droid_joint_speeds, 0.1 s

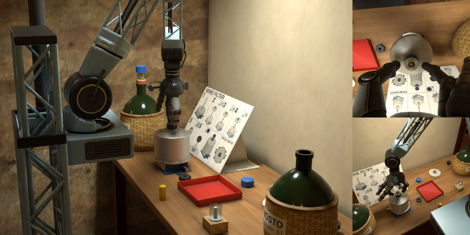R joints 0 29 45 127 -35 37 -14, 450 314 208, 0 0 -100, 9 100 0, 55, tips 0 -40 176, 30 125 156, 0 38 178, -30 125 157. Torso joints 490. Camera -205 -1573 774, 32 91 -27, 94 -34 0

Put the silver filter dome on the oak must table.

[-0.05, 0.07, -0.07, 0.02, -0.08, -0.10, 0.06, 0.64, 0.000, 0.019, 0.000, 0.000, 0.000, 0.000, 0.000, -0.016, 0.001, 0.000, 0.000, 0.000, 0.000]
